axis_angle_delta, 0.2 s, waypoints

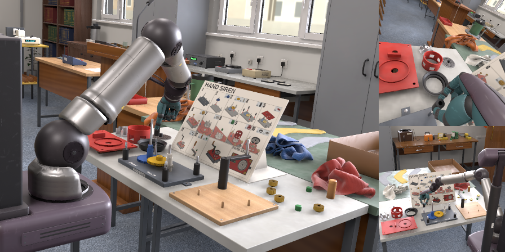R 572 370 109, -20 16 -97, 63 77 0, 6, tips 16 31 124, 16 61 125, 7 45 63, -10 43 56, -22 42 51. Base. Camera -333 -917 489, 61 75 -23, 78 -62 8

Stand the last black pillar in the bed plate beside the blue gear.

position: 0.0 0.0 -0.7; rotation: 0.72 -0.69 -0.09 0.4; gripper: 0.0; thumb: 0.1 1.4 -0.4; index: 0.2 -1.3 -0.5; middle: 0.0 0.0 0.0; ring: 0.0 0.0 0.0; little: 0.1 -0.1 0.0
base: 0.0 0.0 0.0
